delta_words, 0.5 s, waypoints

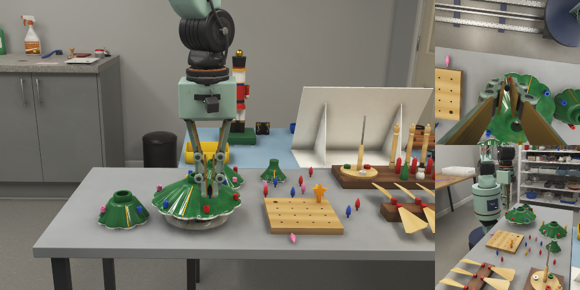R -13 387 920, 2 100 0, -100 2 1, 10. Base. Camera 513, 0 30 95, 100 -1 0

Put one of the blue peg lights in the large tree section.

R left 90 up 21 away 10 tipleft 1 close 10 B500500500
